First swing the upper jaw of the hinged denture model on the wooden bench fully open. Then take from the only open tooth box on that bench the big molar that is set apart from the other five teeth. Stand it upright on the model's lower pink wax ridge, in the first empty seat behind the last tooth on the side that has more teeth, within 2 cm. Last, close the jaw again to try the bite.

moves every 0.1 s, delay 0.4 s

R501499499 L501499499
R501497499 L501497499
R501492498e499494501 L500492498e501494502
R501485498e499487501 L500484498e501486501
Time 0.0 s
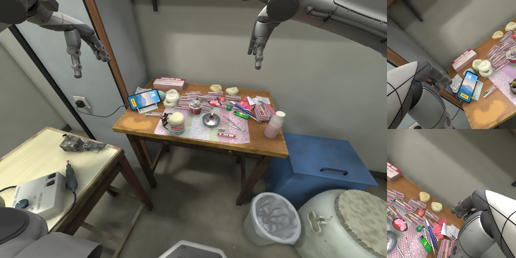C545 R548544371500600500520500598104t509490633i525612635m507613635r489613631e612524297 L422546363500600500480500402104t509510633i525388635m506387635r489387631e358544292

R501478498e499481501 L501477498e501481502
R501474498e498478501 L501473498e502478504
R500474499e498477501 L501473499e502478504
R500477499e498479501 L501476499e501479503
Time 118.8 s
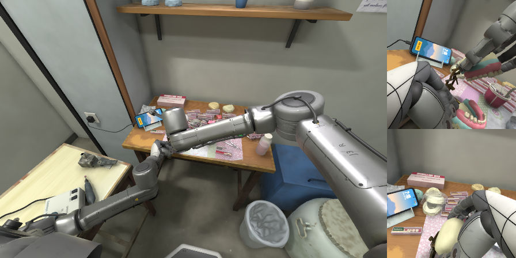C545 R475626372462590520546499589065t512512634i526591636m506594635r488587631e567561318 L474646364567550555560506420000t522452587i519449634m507453581r490456571e387628264

R507512497501500503500t499511499
R505511498t499511499 Li495486503
R503509499t498511499 Li495485503
R502507499500500500500t498511499
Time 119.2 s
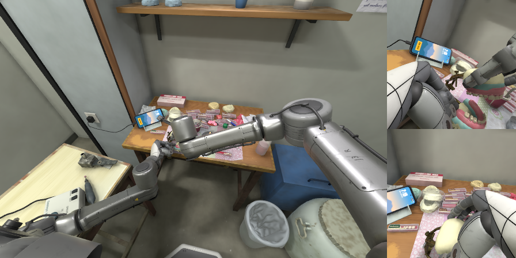C545 R479630370457588522546500589065t512511634i526590636m506594635r488587632e571564317 L474646364567550555560506420000t522452587i519449634m507453581r490456571e386628264

Rt498511499
Rt498511499
R499500500500500500500t498511499
Rt498511499
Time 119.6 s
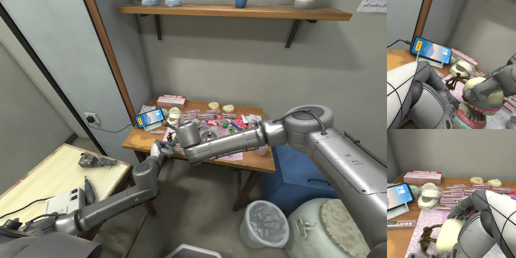C545 R481634369456587523546500589065t512511634i526591636m506594635r488587632e574568315 L474646364567550555560506420000t522452587i519449634m507453581r490456571e386628264

Rt498511499
Rt498514499i499492499m501494499r501498499
R500502500t499522497i498488499m501492499r501497499
R501504500t499523497i498487499m500491499r501496499
R501504500t499524497i498486499m500490499
R501504500t499524497
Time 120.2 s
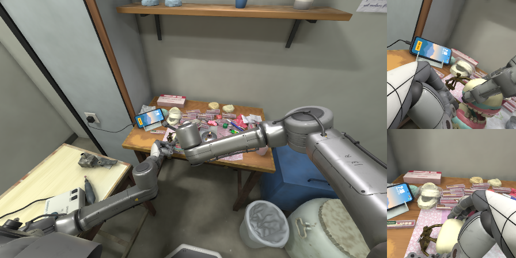C545 R481634369455586523546500589065t512512634i526591636m506594635r488587632e575569315 L474646364567550555560506420000t522452587i519448634m507453581r490456571e386628264

R500504500t499524497
R500505500t499524497
R500505500t499524497
R500505500t499524497
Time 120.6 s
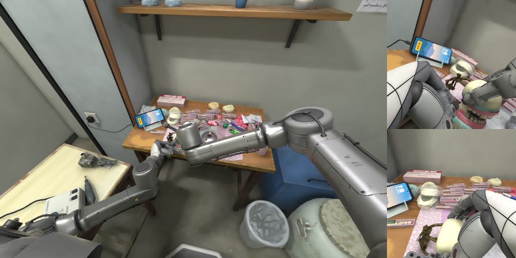C545 R481635369455586523546500589064t512512634i525590635m506593635r488587631e575570315 L474646364567550555560506420000t522452587i519448634m507453581r490456571e386628264

R500505500t499524497
R500505500t499524497
R500505500t499524497
Rt499524497
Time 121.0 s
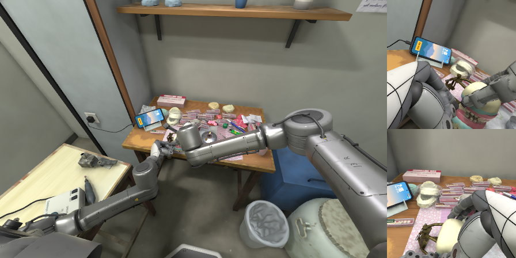C545 R482636369455586523546500589064t512512634i525590635m507593635r488587631e575571314 L474646364567550555560506420000t522452587i519448634m507453581r490456571e386628264

Rt499524497i498486499
Rt499524497
Rt499528495i498484498m500489498
R500506500t500532494i498481498m500488498r501495500
R500507500t500533494
R500508500t500533494
R500510500t500533494
R500511500t500533494r500495499e497502500
R499511500t503533493i498482498
R499512500t503533493
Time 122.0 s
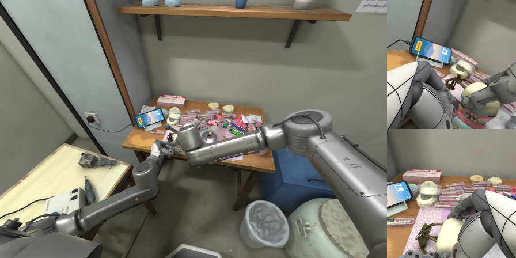C545 R482636369455586523546500589063t512512634i526590635m507593635r489587632e575572315 L474646364567550555560506420000t522452587i519448634m507453581r490456571e386628265

R500513500t503533493
Rt502533494
Rt502533494
Rt502533494
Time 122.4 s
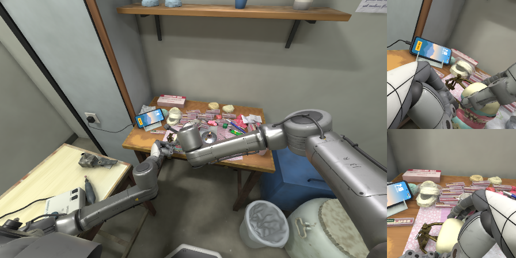C545 R482637369455586524546500589063t512512634i526590635m507593635r489587631e575572315 L474647364567550555560506420000t522452587i518448635m507453581r490456571e386628265

Rt502533494
R499511501t502533494 L500515501
R499508501t502533494 L500512501
R500506501t502533494 L500508501
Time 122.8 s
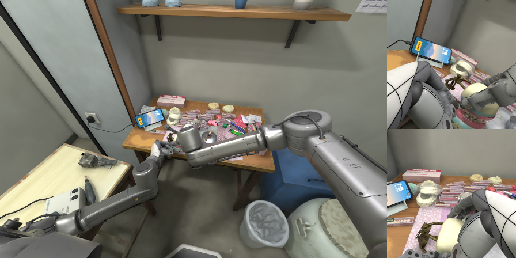C545 R482637369455586524546500589063t512513633i527590635m507594635r489587631e575572315 L474647365567550555560506420000t522452587i518448635m507453581r490456571e387628265

R500503501t502533494 L500505501
R500502500t503533494 L500502501
R500501500t503533494 L500501500
Rt503533494
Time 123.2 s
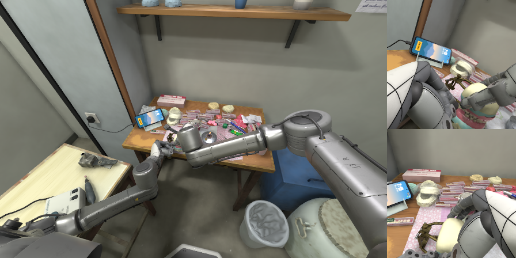C545 R481637369455586523546500589063t512513633i526590635m507593635r489587631e575572315 L473646364567550555560506420000t522452587i518447635m507453581r490456571e386628265

Rt503533494 Li496492501
R500502499t503533494
Rt502525496i498486499m499491499r500497500
Rt500509500i499495500m500497500r500499500 L501498499i497496500
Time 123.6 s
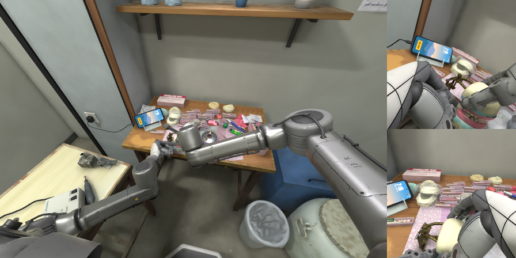C545 R482637368455586523546500589063t512512633i526590635m507593635r488587631e575571313 L473647363567551554560504420000t522452587i517441637m507453581r490456571e386627264

Rt500499500i500501500m501500500r500501500 L500496499i498498500
Rm500501500 L497494497i499502499e495496502
R501500498i500501500m500501500r500501500 L493493494i501509498e491494499
R504493497t500500499m500501500r500501500 L490490490i501509498e488492495
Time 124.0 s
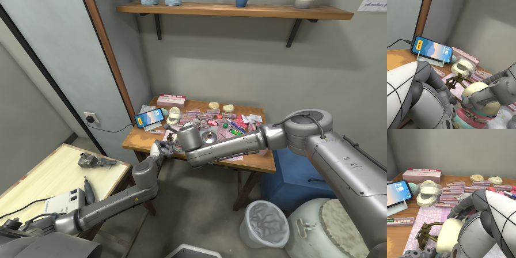C545 R482637368455586523546500589063t512512633i526590635m507593635r488587631e575571313 L473647363567552554560504420000t522452587i517436637m507453581r490456571e386627263

R509485495t500498500i500502500m500503500r500503500 L488486488e486491493
R513476493t499493500i500506500m500506500r500509500e514482501 L486480486e483488493
R515470492t498490501i499508501m500509500r500511500e517478501 L485476486i500501500e482486494
R516464492t498490500i499509500m499510499r500511500e518475500 L486474487e482484496
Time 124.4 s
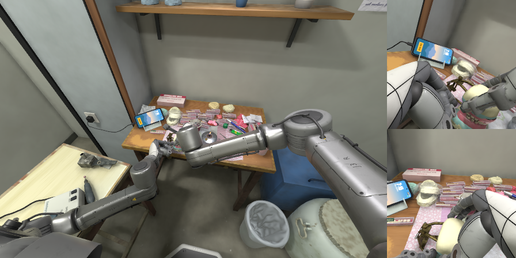C545 R482637368455587523546500589068t512510633i526593635m507595636r488589632e576570313 L471644361567552554561504421000t522452587i518445636m507453581r490456571e383625262

R516463492t499491500i499509500m499510500r500510500e518475499 L488474489e484485498
R513465493t499491500i499507501m500508500r501510500e515476499 L491476491e487487500
R511469494i499505500e512479499 L493479492e490489501
R509474495i500503500e510482498 L495484494e493491501
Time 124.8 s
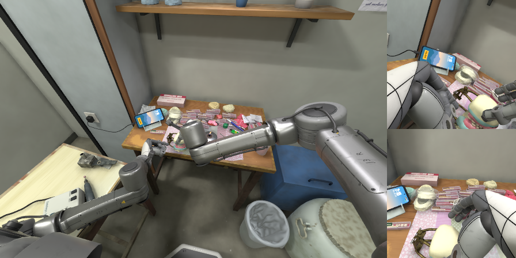C545 R486628366455586523546500589080t511503634i526598635m507602636r488597632e581564313 L466637357567552554560504420000t522452587i518448635m507453581r490456571e377621260

R507478496e508485498 L496488496e495493501
R506483496i500501500m500499500e505488499 L498494497e498497501
R504488497m500498500 Le500500501
R502493498
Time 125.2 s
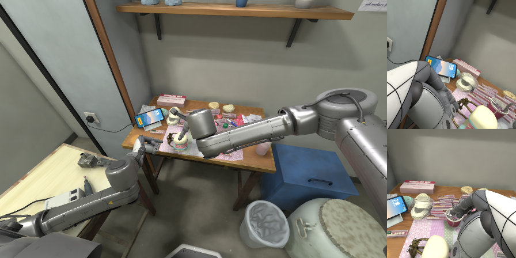C545 R491614363456587523546500589103t509491633i525609636m507612635r489610632e588554313 L461627353567552553560504420000t522452587i519449634m507453581r490456571e371615259

hold
hold
hold
hold
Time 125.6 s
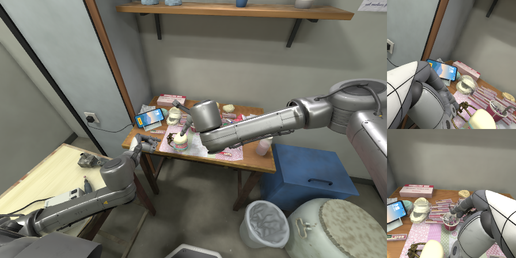C545 R494606362455587523546500589104t509491633i525611635m507611635r489610632e591549312 L460624352567552554561504420000t522452587i519449634m507453581r490456571e369613259

R501499498
hold
hold
R501500498
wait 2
R501499499
hold
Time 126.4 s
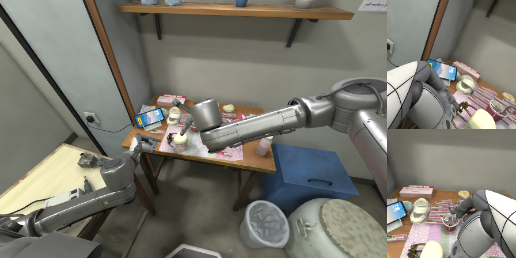C545 R494606361456587523546500589103t509491633i525611635m507611635r489610632e591549312 L460624352567552554560504420000t522452587i519449634m507453581r490456571e369613259

hold
hold
hold
hold
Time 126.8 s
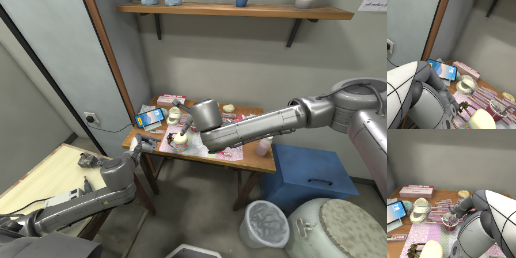C545 R494606361456587523546500589103t509491633i525611635m507611635r489610632e591549312 L460624352567552554560504420000t522452587i519449634m507453581r490456571e369613259

hold
hold
hold
hold
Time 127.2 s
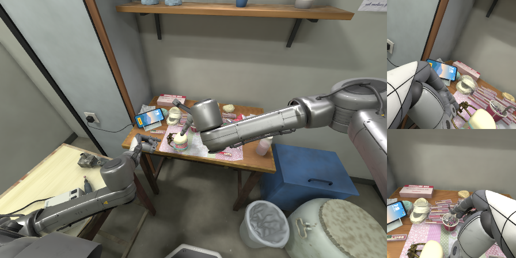C545 R494606361456587523546500589103t509491633i525611635m507611635r489610632e591549312 L460624352567552554560504420000t522452587i519449634m507453581r490456571e369613259

done
